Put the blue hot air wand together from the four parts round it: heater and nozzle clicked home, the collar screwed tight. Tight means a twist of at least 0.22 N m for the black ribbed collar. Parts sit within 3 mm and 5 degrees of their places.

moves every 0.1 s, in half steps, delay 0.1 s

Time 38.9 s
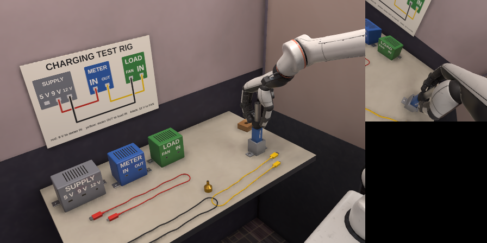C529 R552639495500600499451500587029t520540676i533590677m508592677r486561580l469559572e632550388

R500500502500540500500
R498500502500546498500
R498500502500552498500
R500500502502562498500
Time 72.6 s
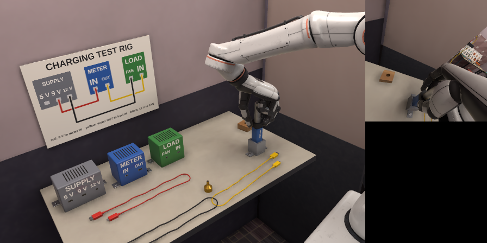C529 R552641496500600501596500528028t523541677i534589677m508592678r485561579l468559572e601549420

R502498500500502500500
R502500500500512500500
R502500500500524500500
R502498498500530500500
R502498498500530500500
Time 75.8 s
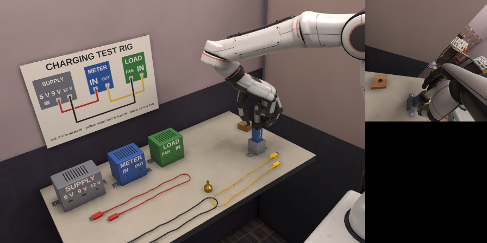C529 R552641496500600501600500506047t521532677i533600678m508601678r486557588l469556579e597551425

Rr500501505l501500502
Rr500500503l501500502
R502486498500490500500r500500503l500500502
R502466498500476500500l500500503
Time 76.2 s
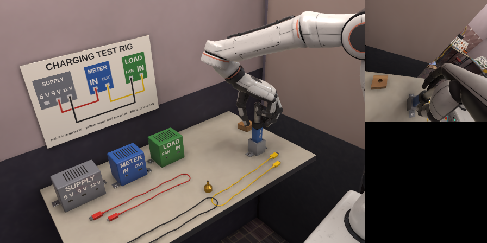C529 R552641496500600501600500507047t521532677i533600678m508601678r486557593l470556581e597551425

R502440498500466500500
R502418500500464500500
R497404495500464500500l501500501
R492400490500464500500
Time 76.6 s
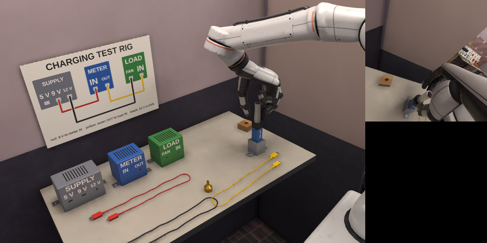C529 R552627496499600501595501531047t522532677i533600678m508601678r486557594l469556584e603549419

R474428472500464498500
R449466445500464498500
R434506430500464500500
R430530427500462500500
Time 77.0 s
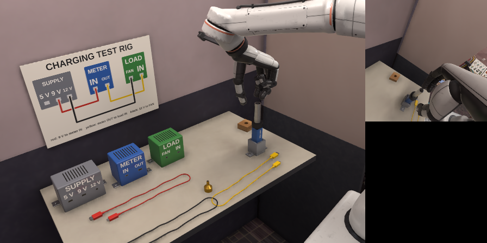C529 R544614488500600501583500556047t522532677i533600678m508601678r486557594l470556584e609547413

R434542430498464502500
R434546430498464502500
R434546428498464502500
R433546426498464502500
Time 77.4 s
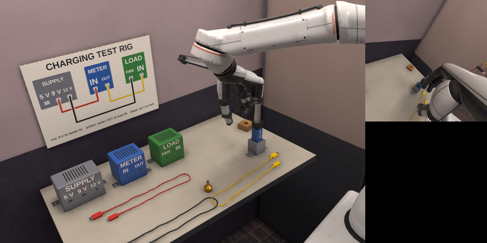C529 R530623472501600501564499577047t522532677i533600678m508601678r486557594l470556584e609547411

R434548430497464503500
R437554433497464503500
R443562436497464503500
R446572441497462503500
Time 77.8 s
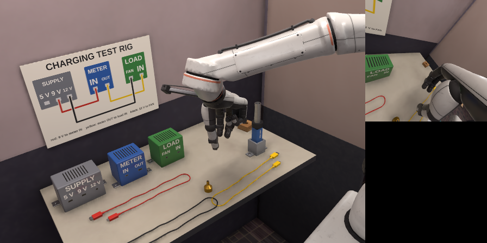C529 R514636456501600500538499593047t522532677i533600678m508601678r486557594l470556584e605548409

R455580453497464503500
R469582466499466504500
R484570478499472504500
R496552489497482503500
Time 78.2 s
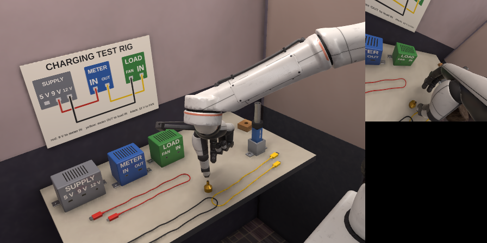C529 R506653448501600501514499599047t522532677i533600678m508601678r486557594l470556584e601548408

R500530498497490503500
hold
hold
R502498500500500500500
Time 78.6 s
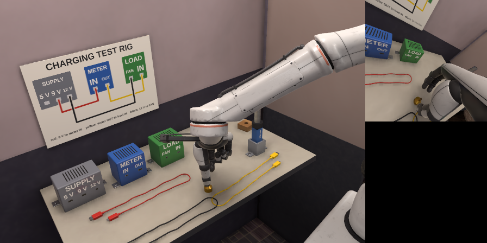C529 R506656448500600500509500600047t522532677i533600678m508601678r486557594l470556584e601548408

R502500500
hold
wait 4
R502498502
hold
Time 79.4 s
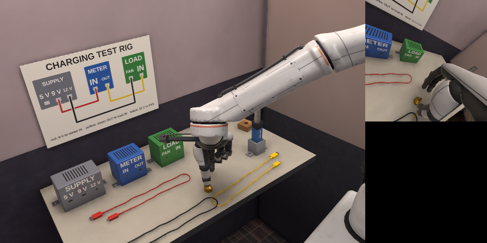C529 R506657448500600500509500600047t522532677i533600678m508601678r486557594l470556584e601548408

hold
R504502501t500501500m500499500
R504512501t500506500i500496500m500495500
R502524498
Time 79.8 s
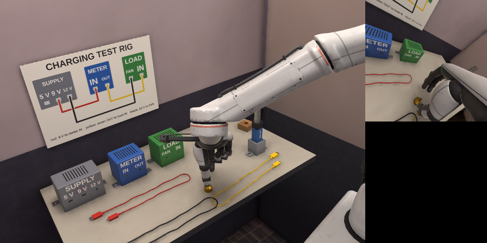C529 R506657448500600500509500600046t522533677i533600678m508600678r486557594l470556584e601548408

R502536498t500505500i500496500m501495500
R502542498t500504500i500496500m501495500
R502536498t500504500i500496500m500495500
R502524500t500504500i500496500m500494500
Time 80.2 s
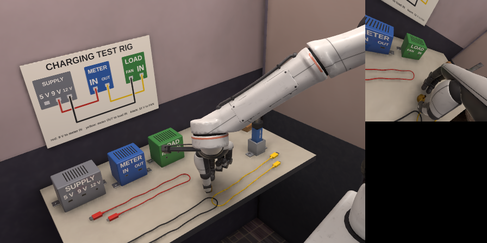C529 R506666447501600500509500600031t522541677i533593678m509592678r486557594l470556584e597549408

R502512500t499504500i500496500m500494500
Rt499504500i500496500m500494500
Rt500505500i500496500m500494500
Rt500505500i500496500m500494500
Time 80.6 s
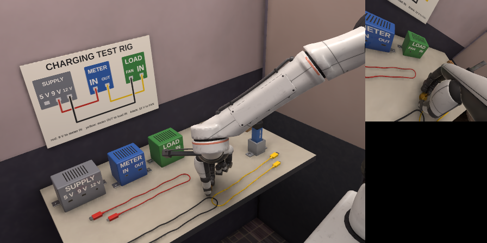C529 R506668447500600500509500600023t521544677i533589678m509586678r486557594l470556584e596550409

Rt500501499i500496500m500500499
Ri500495500
Ri500495500
Rt500506499i500499499m500497499r500500499
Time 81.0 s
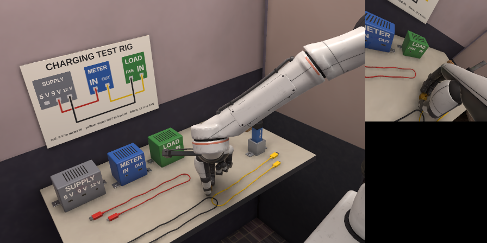C529 R506668447500600500509500600020t522544677i533584678m509586678r486557594l470556584e596550409

Rt501515497i499496498m499493498r500500496l500500497
Rt502523494i498493497m499489496
Rt502523493i498490497m499489496r500500496l501500496
Rt502523492i498489496m500488495r500500496l501501496
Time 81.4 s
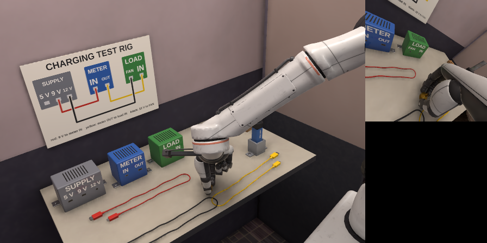C529 R506668447500600500509500600016t522547676i533584678m509584678r486557591l470556582e596550408

Rr500500496
Rt501522493r500501496l501501497
R502496502r500501496l500501497
R502482502
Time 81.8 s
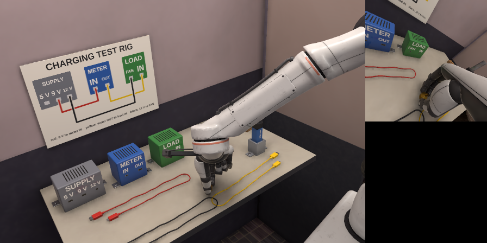C529 R506668447500600500509500600016t522547676i533584677m509584678r486557586l470557577e596550409

R503462503r499501496l500501497
R507440506502500498500
R513424513505500497500r499501497l500501497
R527416526505500495500
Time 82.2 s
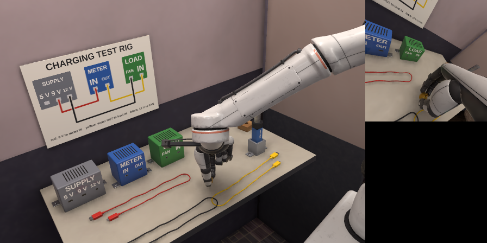C529 R507658448501600501509499600016t522547676i533584677m509584678r486558582l470558574e600549408

R538412539505500495500r500502498
R548418550505500495500
R555426557506500493500
R560436563506500493500
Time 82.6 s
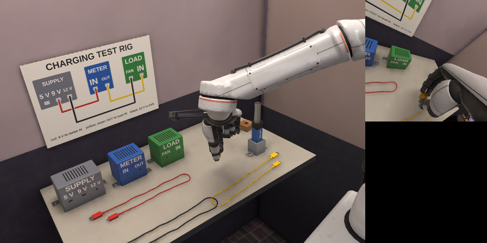C529 R515640457504600504509495599016t522547676i533584677m509584678r486560580l469559572e612547408

R563440565506500493500
R565446566506502493500
R567444568506502493500
R565446566508500494500
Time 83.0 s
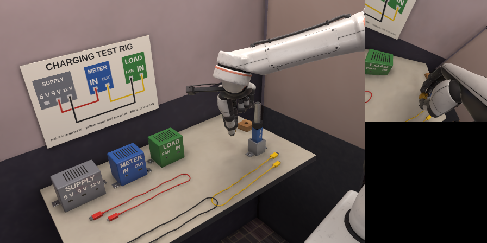C529 R529628471508599507509492599016t522547676i533584677m509584678r486560580l469559572e623547406

R565446568508500494500
R563448565508500494500
R563448565508500494500
R558464560508502494500
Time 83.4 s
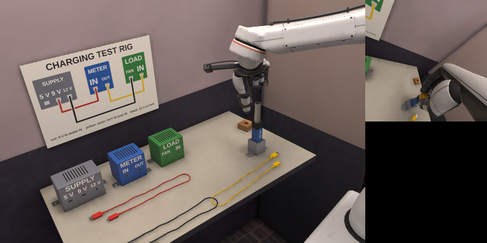C529 R543616486512599511508488599016t522547676i533584677m509584678r486560580l469559572e630548402

R548486550506502493500
R530510529505500495500
R513522513505500497500
R503518503
